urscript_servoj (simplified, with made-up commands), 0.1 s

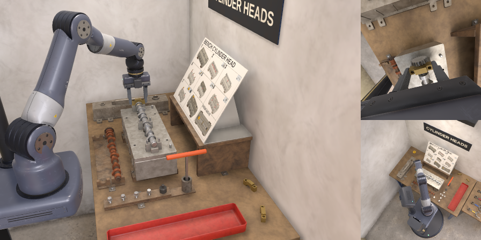R joints -45 45 68 0 67 -46, 436 378 151, 0 0 -100, 100 2 0, 56. Torso joints 545. Base. Camera 284 -941 793, 22 84 -49, 97 -26 -1
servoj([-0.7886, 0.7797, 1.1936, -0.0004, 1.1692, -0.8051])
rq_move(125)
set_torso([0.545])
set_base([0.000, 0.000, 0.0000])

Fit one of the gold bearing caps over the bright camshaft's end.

servoj([-0.7894, 0.7788, 1.1977, -0.0006, 1.1672, -0.8042])
rq_move(86)
set_base([0.000, 0.000, 0.0001])
